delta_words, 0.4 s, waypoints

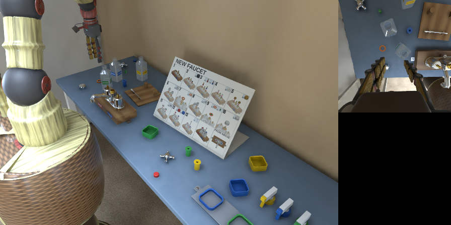R -385 622 1360, 0 100 -1, 63 -1 -77, 57. Base. Camera 809, 0 59 81, 100 0 0

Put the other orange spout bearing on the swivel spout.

R left 20 down 63 away 64 tipaway 1 cw 1 B500500500
